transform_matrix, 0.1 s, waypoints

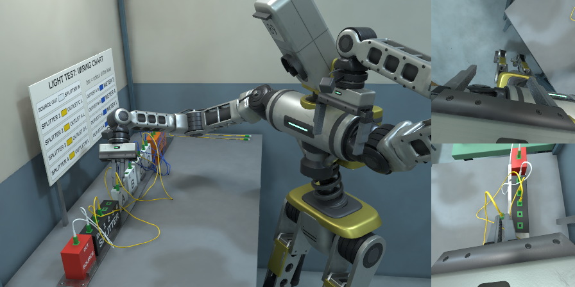R 521 -336 152, 29 55 -78, 90 -44 2, 7. L 159 176 387, 8 -5 -100, -1 -100 5, 110. Base. Camera 792 741 726, -46 -80 -39, -86 51 -3
right matrix: 0.333 0.897 0.291 0.521 0.710 -0.442 0.548 -0.336 0.620 0.024 -0.784 0.152; gripper: 0.007
left matrix: 0.996 -0.007 0.084 0.159 -0.003 -0.999 -0.051 0.176 0.084 0.051 -0.995 0.387; gripper: 0.110
base: 0.000 0.000 0.000

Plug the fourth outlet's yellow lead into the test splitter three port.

right matrix: 0.457 0.798 0.392 0.563 0.609 -0.602 0.517 -0.345 0.648 0.002 -0.761 0.121; gripper: 0.000
left matrix: 0.997 -0.008 0.075 0.159 -0.004 -0.999 -0.046 0.176 0.075 0.046 -0.996 0.386
base: -0.001 0.000 0.000
